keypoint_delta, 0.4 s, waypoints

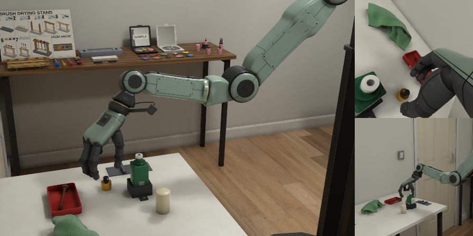R -196 615 1153, 0 100 0, -69 0 -72, 66, tips 20 14 149, 31 99 150, 8 98 150, -13 48 80. Camera 685, 1 37 93, 100 -2 0

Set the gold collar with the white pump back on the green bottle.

R498538501482499479520499519t500515500i500484500m500484500r500500500
